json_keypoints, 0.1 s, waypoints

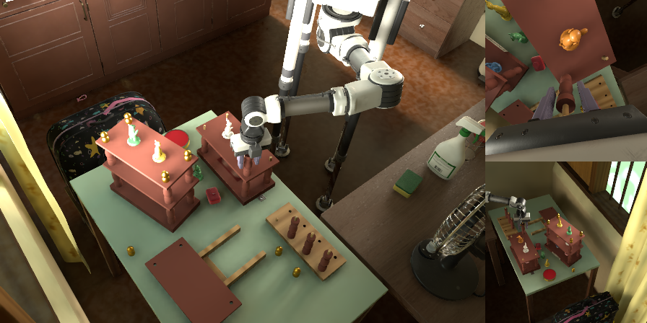R 719 -134 206, -1 -1 -100, -63 78 0, 42. Base. Camera 1531 67 1276, -59 -16 -79, -33 94 5
{"arm": {"points": [720.1, -132.7, 325.9, 738.9, -157.8, 206.0, 700.0, -109.7, 205.8]}, "base": [0.0, 0.0, 0.000]}

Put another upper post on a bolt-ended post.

{"arm": {"points": [719.4, -133.1, 425.9, 738.9, -157.8, 306.0, 700.0, -109.7, 305.8]}, "base": [0.1, 0.3, 0.000]}
